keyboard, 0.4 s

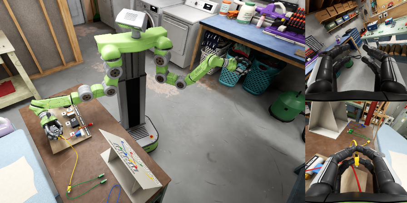R -546 933 584, 67 37 -64, -60 -25 -76, 0, tips 19 -4 147, 18 6 146, -18 12 146, -18 -9 145. L 694 618 973, 99 10 -11, -15 48 -87, 29, tips 18 23 147, 18 -23 146, -18 -23 146, -18 23 146. Base. Camera 1078, 4 71 70, 100 -6 0

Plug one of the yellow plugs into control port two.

R> d32 s34 q3 B -13 1 -2.7
